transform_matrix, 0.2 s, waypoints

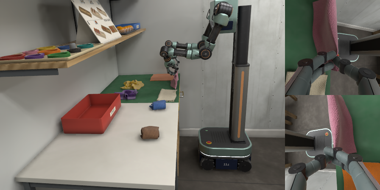R 445 -109 141, -27 40 -87, 96 0 -30, 0, tips 0 -7 141, 12 -9 142, -12 5 143. L 448 110 140, -28 -40 -87, -95 1 30, 0, tips 0 9 143, 12 -1 146, -12 -4 143. Base. Camera 347 2071 630, 19 -93 -32, -98 -17 -7
right matrix: 0.120 0.955 -0.270 0.445 0.914 0.000 0.405 -0.109 0.387 -0.296 -0.873 0.141; gripper: 0.000; thumb: 0.000 -0.007 0.141; index: 0.012 -0.009 0.142; middle: -0.012 0.005 0.143
left matrix: 0.110 -0.953 -0.283 0.448 -0.917 0.013 -0.399 0.110 0.384 0.303 -0.872 0.140; gripper: 0.000; thumb: 0.000 0.009 0.143; index: 0.012 -0.001 0.146; middle: -0.012 -0.004 0.143
base: 0.000 0.000 0.000

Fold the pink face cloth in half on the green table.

right matrix: 0.114 0.965 -0.237 0.444 0.901 0.000 0.434 -0.110 0.419 -0.263 -0.869 0.157; thumb: 0.000 0.005 0.134; index: 0.012 -0.019 0.136; middle: -0.012 -0.004 0.138
left matrix: 0.101 -0.965 -0.243 0.447 -0.900 0.016 -0.436 0.110 0.425 0.263 -0.866 0.156; thumb: 0.000 -0.010 0.133; index: 0.012 0.017 0.135; middle: -0.012 0.008 0.137
